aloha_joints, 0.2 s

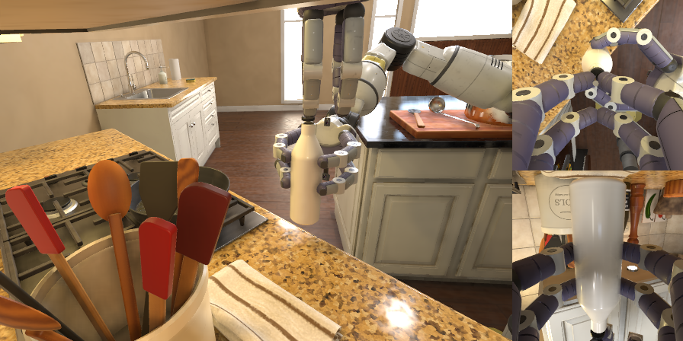R joints 115 15 -122 91 -84 -23 107, 824 234 175, 33 94 -2, -94 33 0, 50, tips 30 -37 233, 29 39 233, -29 38 233, -29 -36 233. L joints 135 12 -121 51 133 -105 122, 790 223 307, -1 4 -100, 0 -100 -4, 0, tips 29 11 233, 29 -15 233, -29 -10 233, -29 9 233. Torso joints 473. Camera 847 767 427, 13 -90 -42, -99 -12 -4
[2.351, 0.207, -2.116, 0.889, 2.326, -1.837, 2.129, 0.00, 0.029, 0.011, 0.233, 0.029, -0.015, 0.233, -0.029, -0.010, 0.233, -0.029, 0.009, 0.233, 2.008, 0.266, -2.137, 1.584, -1.458, -0.409, 1.873, 0.25, 0.030, -0.037, 0.233, 0.029, 0.039, 0.233, -0.029, 0.038, 0.233, -0.029, -0.036, 0.233, 0.473]

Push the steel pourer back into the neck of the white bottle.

[2.348, 0.185, -2.125, 0.873, 2.312, -1.856, 2.124, 0.00, 0.029, -0.004, 0.226, 0.029, 0.010, 0.221, -0.029, 0.014, 0.221, -0.029, -0.015, 0.221, 2.022, 0.266, -2.144, 1.584, -1.484, -0.391, 1.917, 0.17, 0.030, 0.001, 0.218, 0.029, -0.015, 0.208, -0.029, -0.016, 0.209, -0.029, 0.016, 0.209, 0.473]
